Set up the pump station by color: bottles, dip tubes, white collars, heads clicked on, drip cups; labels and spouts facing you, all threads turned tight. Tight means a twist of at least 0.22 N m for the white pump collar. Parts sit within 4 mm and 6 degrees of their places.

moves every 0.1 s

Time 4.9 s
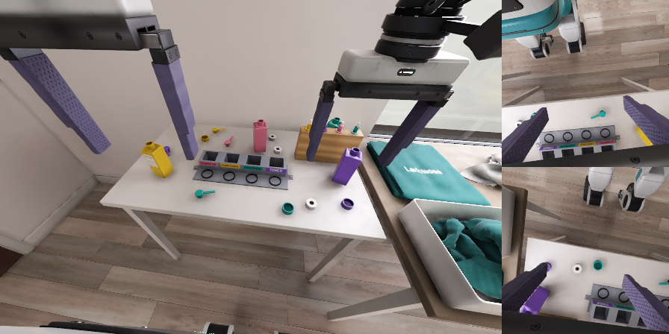C544 R547554310500600500401500510128e607498266 L462538297500600500401500510128e394484267

hold
R500497500 L500497500
R500490500e500491500 L500490500e500491500
R500482500e500482500 L500482500e500482500
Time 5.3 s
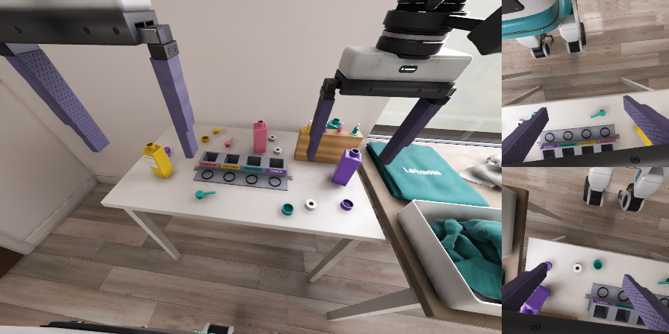C544 R547554310500600500401500510128e607499266 L462538297500600500401500510128e395485267

R500477500e500478500 L500477500e500478500
R500476500e499478500 L500476500e501478500
R500478500e500479500 L500478500e500479500
R500484500e501481500 L500484500e499480500
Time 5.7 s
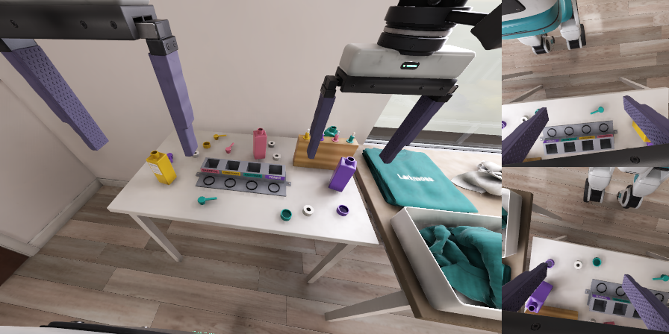C544 R547553310500600500401500510128e607499266 L462537297500600500401500510128e395485267

R500493500e501488500 L500493500e499487500
Le499496500
L500500500
R500499500
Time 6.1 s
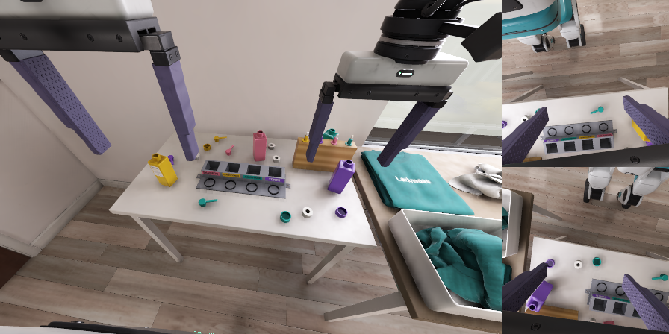C544 R547555310500600500401500510128e607498266 L462539297500600500401500510128e394484267

hold
hold
B505500503
B516500510
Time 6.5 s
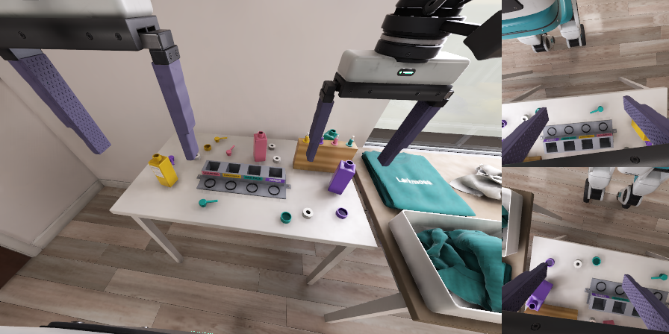C544 R547554310500600500401500510128e607498266 L462538297500600500401500510128e395484267

B530500518
B542501525
B551502530
B557502534
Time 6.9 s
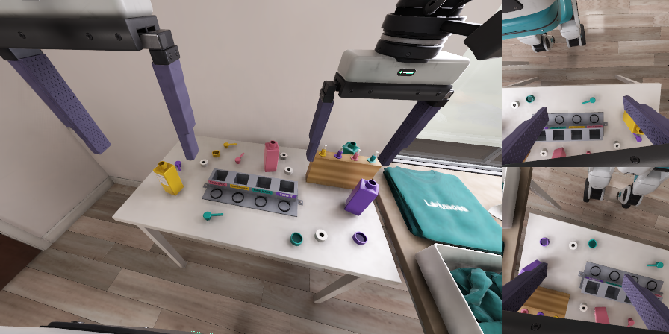C544 R547554310500600500401500510128e607498262 L462538297500600500401500510128e395484265

R499500501 B560502536
B559502536
L499500500 B556502534
B550501530
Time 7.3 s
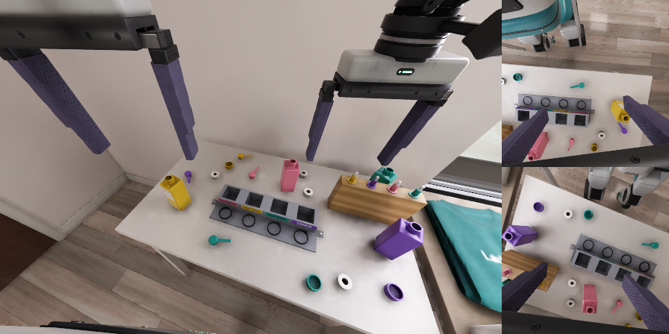C545 R547555310500600500401500510128e607498262 L462538297500600500401500510128e395484265

B541501525
B529501518
R500499497 L501499498 B517500510
R500499497
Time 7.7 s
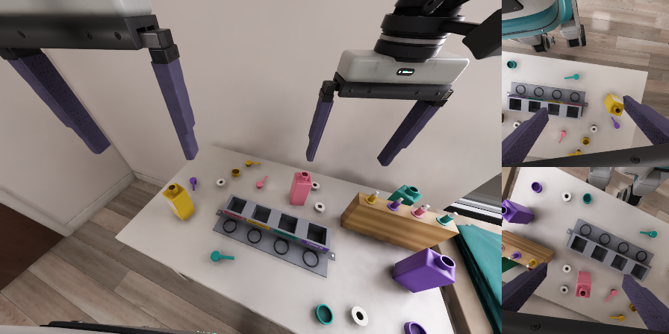C545 R547555310500600499401500510128e607498266 L462538297500600499401500510128e395484266

L501499498
hold
hold
hold
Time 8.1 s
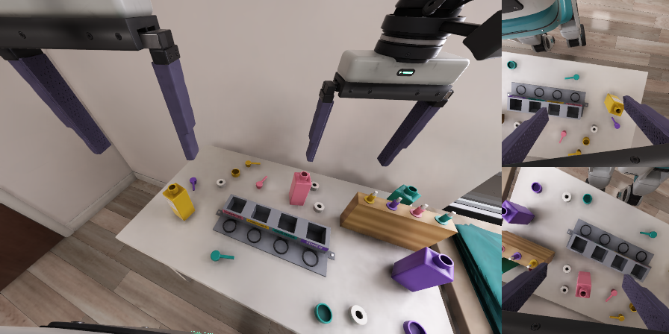C544 R547554310500600500401500510128e607498267 L462538297500600500401500510128e395484267

hold
hold
hold
hold
R504501498500509500500
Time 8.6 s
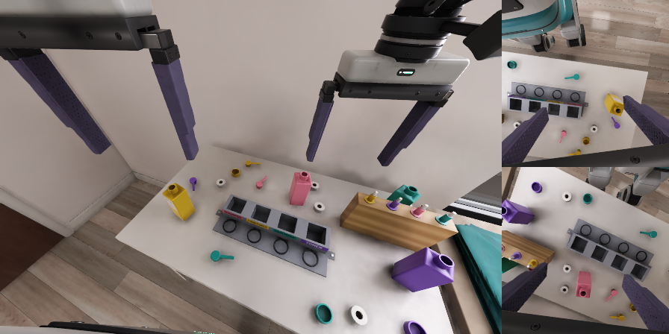C544 R547555310500600500401500510128e607498266 L462538297500600500401500510128e394484267

R509503496500520500500
R514505494500531500500
R517506492500539500500e513498484
R519506492500542500500e513497482
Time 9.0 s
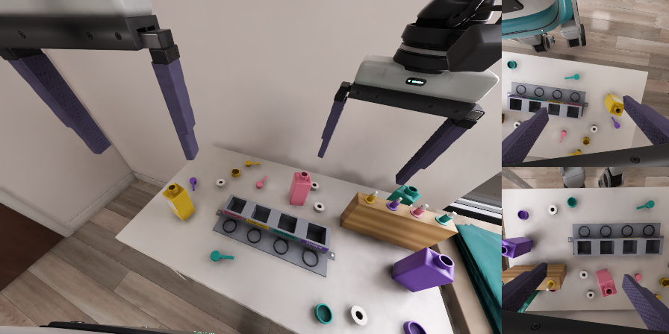C544 R554557307500600500419500559128e611498261 L462538297500600500401500510128e394484267

R519506491500544500500e513499483
R519506491500544500500e512500483
R519506492500543500500e512501483
R519507492500543500500e511502484
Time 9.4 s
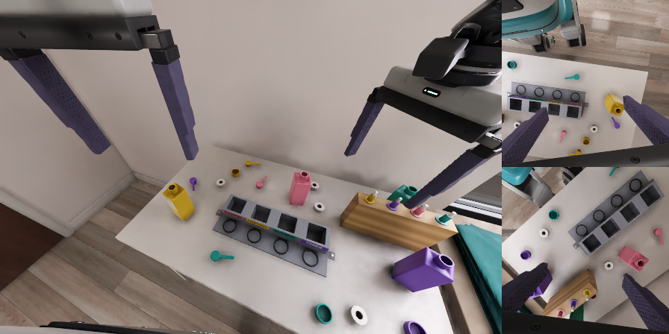C544 R562560303500600500474500597128e617498254 L462538297500600500401500510128e394484267

R519507492500544500500e511502483
R519508491500544500500e511503483
R519508491499544500496e511504484
R519510491499543500500e510505484
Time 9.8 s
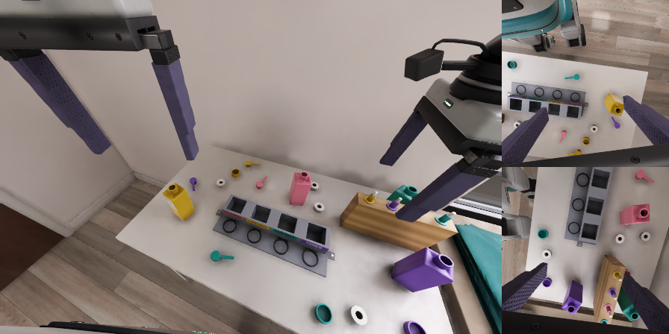C544 R571564299500600500541500591128e622500246 L462539297500600500401500510128e394484267

R519511492500543500492e510507484
R519512492500544500500e511509484
R519513491500544500495e512516487
R519514492500543499500e513519487
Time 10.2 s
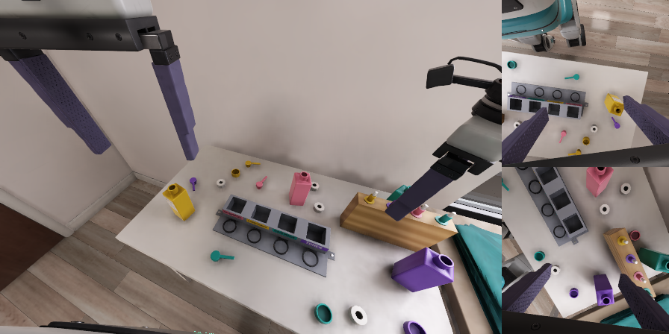C544 R578568296499600500585500553115e627505239 L462539297500600500401500510128e394484267

R519515492500543499494e511518487
R519515491500544500500e510518486
R519516491500544500494e511523486
R519517492500543500500e509523487
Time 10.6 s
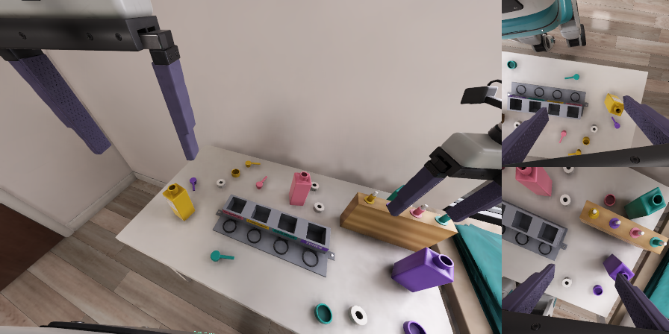C544 R588576292500600501598500480103e633514233 L462539297500600500401500510128e394484267

R519517492499543500495
R519517491499544500500
R519517491500544499494
R519517491500544499500
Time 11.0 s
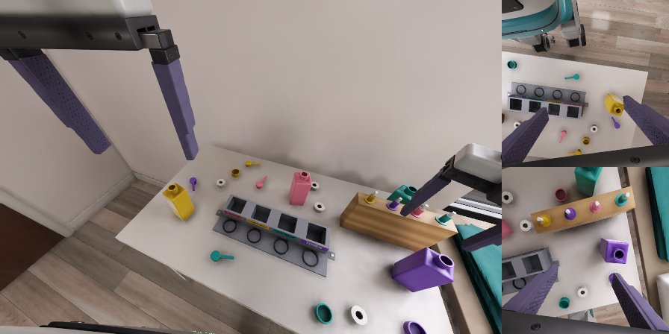C544 R596584288500600500564500423092e636523225 L462538297500600500401500510128e394484267

R519517492500543500494
R519517492500543500500
R519517491500544500494
R519517491500544499500
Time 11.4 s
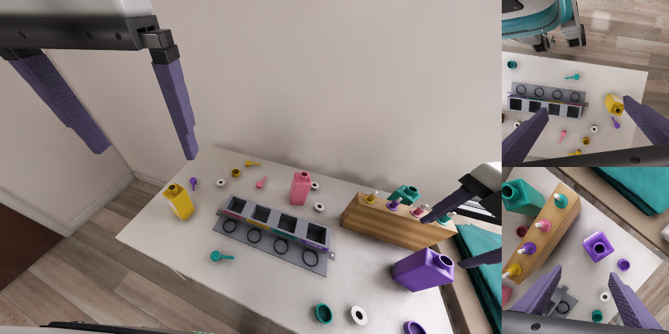C544 R605592284499600500502500400080e637533217 L462538297500600500401500510128e394484267

R519517492499543499494
R518517492500543500500
R517517492500541500500
R513516494500530500500
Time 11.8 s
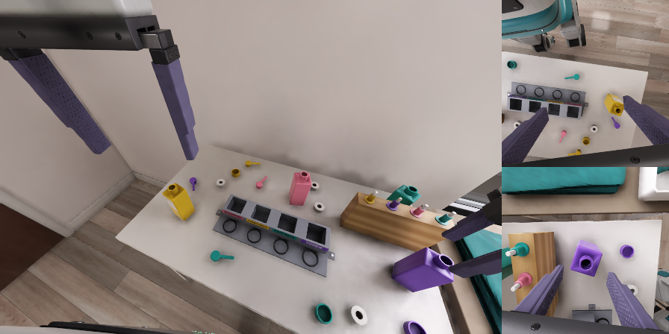C544 R613599280500600500443500418074e636539210 L462538297500600500401500510128e394484267

R509513497500519499500
R504508498500509499500
R501502499500502500497
R500500500500500500497
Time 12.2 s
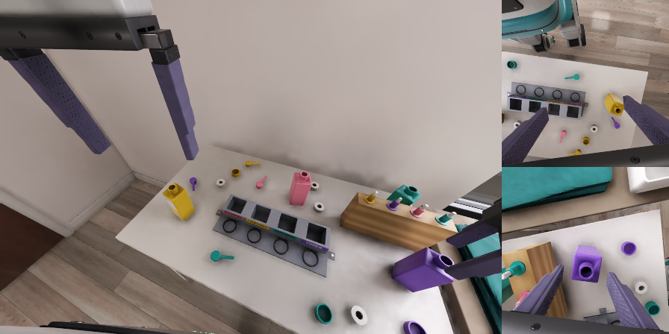C544 R614602280500600500433500426074e636541208 L462538297500600500401500510128e394484267

R500500500500500500497
R499500500
hold
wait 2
R500511499500499500500
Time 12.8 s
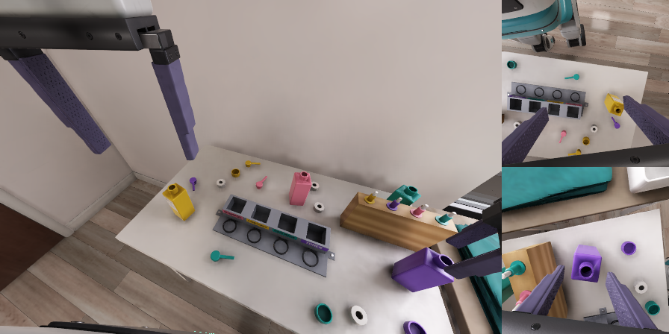C544 R614602280500600500433500426071e636541208 L462538297500600500401500510128e394484267

R500523498
R500533499500499500500
R500537500e502494503
R500531500e501493504
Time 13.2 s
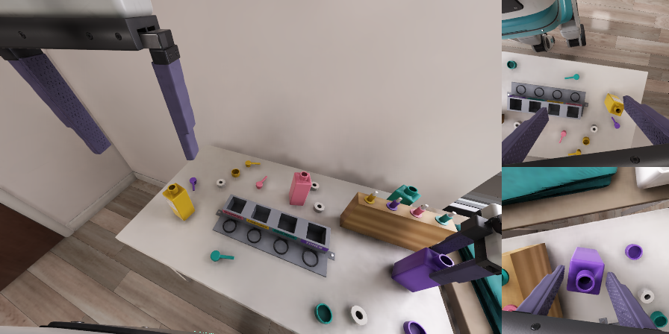C544 R614616279500600500434500425071e636540208 L462538297500600500401500510128e394484267

R500520500
R500509501
R500503500
hold
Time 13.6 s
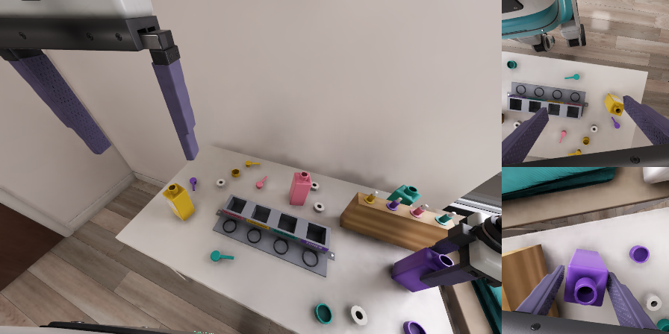C544 R614621279500600500434500425071e636539209 L462539297500600500401500510128e394484267

hold
R500500500500500500481
hold
hold
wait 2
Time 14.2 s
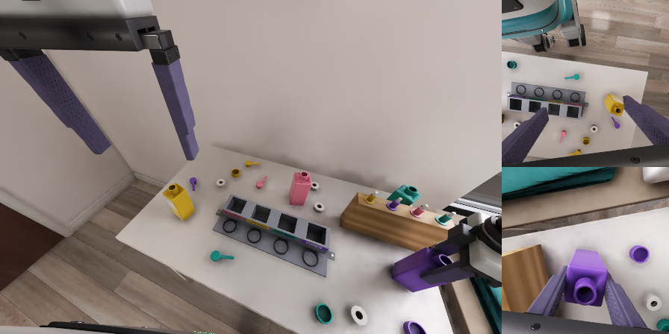C544 R614621279500600500434500425055e636539209 L462539297500600500401500510128e394484267

hold
R500493500500499500500 L497502504500502500500
R499481501500498500496 L492507511500504500500
R493473504500489500500 L485514521500508500495
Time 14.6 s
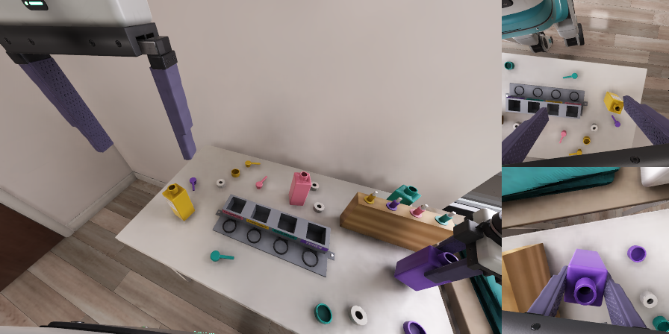C544 R613616280500600500437500422055e636539209 L459541301500600500401500515128e393486268

R483471508500475500500 L478522530500512500500
R477474511500464500500 L475529534500513500485
R474482512500458500500 L475533535501513500500
R473489512500456500500 L477536533501513500486e491520507
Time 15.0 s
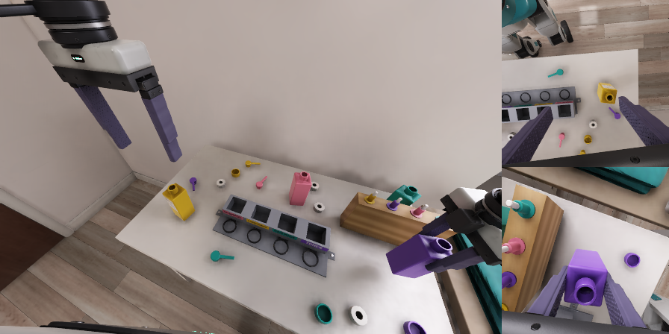C544 R605607283500600499480499402055e637535216 L450552314500600499405500532113e388496273

R472491513501455500500 L479539531501512500500e493518507
R473490513501455500500 L480541529501511500487e494519508
R473489512500456500500 L481544526501510500500
R473489512500456501500 L484547522501508500490
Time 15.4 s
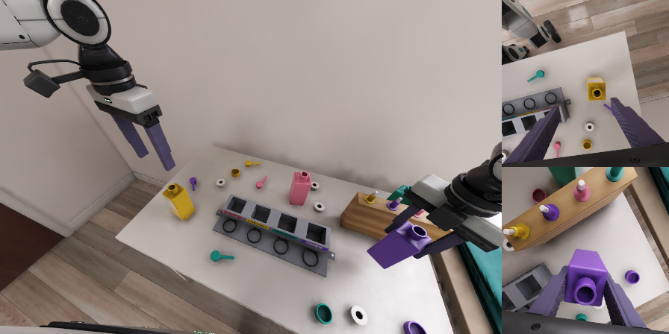C544 R591603290501600500555500417055e636530228 L440573328500600499413501549077e386504276

R473490512500456501500 L487549518501507500500
R473491512500455500500e492486529 L491549514501506500496e499517508
R473490512500455500500e490485529 L493550510501504500500e501515508
R473489513500456500500e490487527 L496544506501502500500
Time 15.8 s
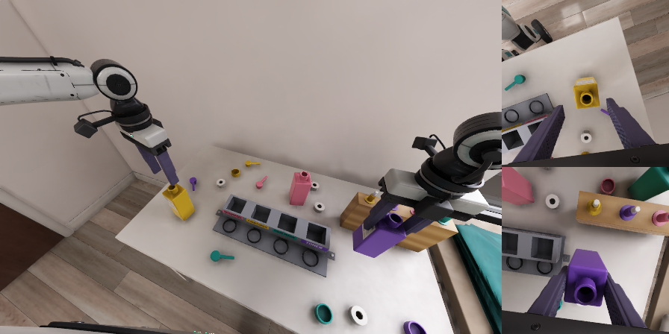C544 R579599295500600500596499471055e633524241 L437595333500600499417500556072e385513280

R473490512500456501500e488491527 L498532503
R473490512500455501500e487491526 L499518501
R473490512501455500500e486490525 L500507500
R473490512501456500500e484491525
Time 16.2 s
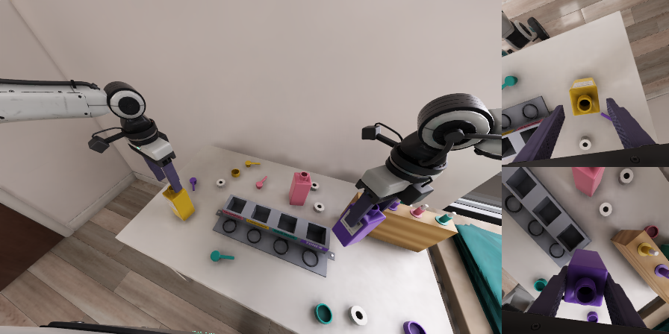C544 R567595301501600500592499539055e627520254 L436602334500600500417500556072e385516282

R473490512500456501500e483493524
R473494512500456501500e482495524
R474500512500457500500
R479508510501466500500
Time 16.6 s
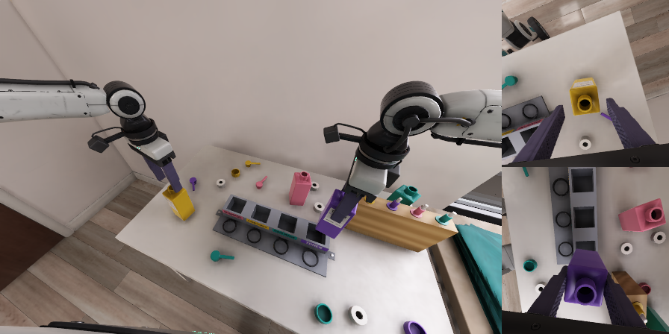C544 R555594306500600500549500587055e619518265 L436602334500600500417500556072e385516282

R488516505500480500500
R495514502500491501500
R499506500
hold
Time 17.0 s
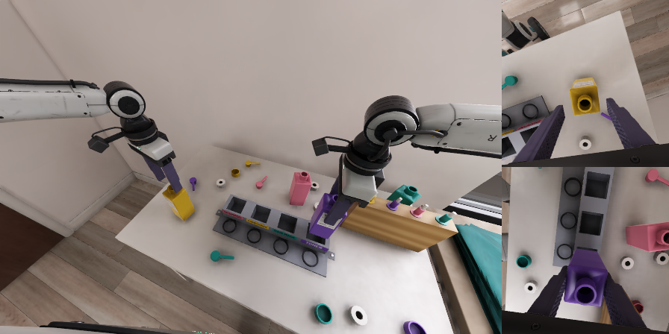C544 R553599307499600500538500593055e617521268 L436602334500600500417500556072e385516282

hold
hold
R501509501
R502519501
R502520500
